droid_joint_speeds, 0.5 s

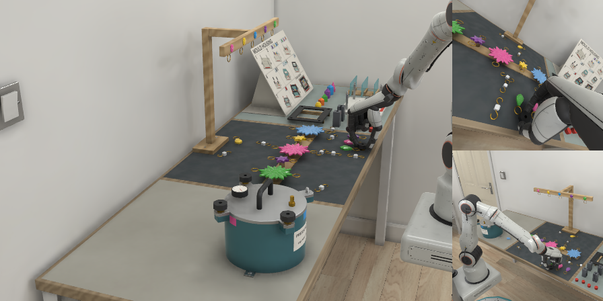R joints 56 8 123 44 38 -97, 432 -353 26, 0 0 -100, 98 -19 0, 13, tips 22 41 176, 22 88 178, 9 62 95, -13 57 84, -30 58 76. Torso joints 374. Base. Camera -49 1576 790, 43 -82 -37, -89 -45 -3

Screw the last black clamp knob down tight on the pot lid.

[-0.09, -0.27, -0.01, -0.36, 0.25, 0.23, 1.00, 0.000, 0.000, 0.000, 0.000, 0.000, 0.000, 0.000, 0.002, -0.008, -0.002, 0.004, -0.006, -0.001, 0.002, -0.005, 0.000, 0.000, 0.000, 0.000]
